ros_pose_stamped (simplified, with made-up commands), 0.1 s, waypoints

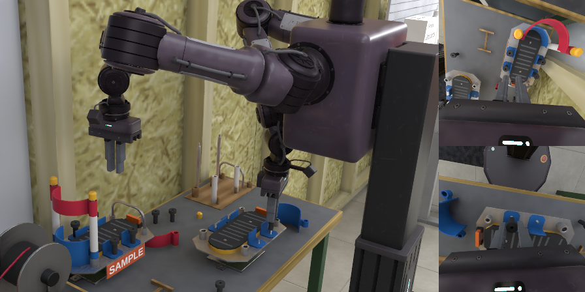R 203 -6 118, 0 0 -100, -24 97 0, 22. L 468 295 278, 0 0 -100, 99 17 0, 13. Base. Camera -336 1147 760, 49 -80 -34, -84 -54 5
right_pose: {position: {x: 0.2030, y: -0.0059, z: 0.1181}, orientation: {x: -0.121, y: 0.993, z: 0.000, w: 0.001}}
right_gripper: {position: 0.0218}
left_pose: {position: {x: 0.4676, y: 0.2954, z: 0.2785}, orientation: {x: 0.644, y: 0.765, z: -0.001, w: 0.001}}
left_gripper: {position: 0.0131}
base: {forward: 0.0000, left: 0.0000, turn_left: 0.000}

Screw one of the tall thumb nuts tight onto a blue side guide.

right_pose: {position: {x: 0.2029, y: -0.0063, z: 0.1093}, orientation: {x: -0.120, y: 0.993, z: -0.001, w: -0.003}}
right_gripper: {position: 0.0003}
left_pose: {position: {x: 0.4676, y: 0.2953, z: 0.2782}, orientation: {x: 0.644, y: 0.765, z: -0.001, w: 0.001}}
base: {forward: -0.0004, left: -0.0001, turn_left: 0.000}
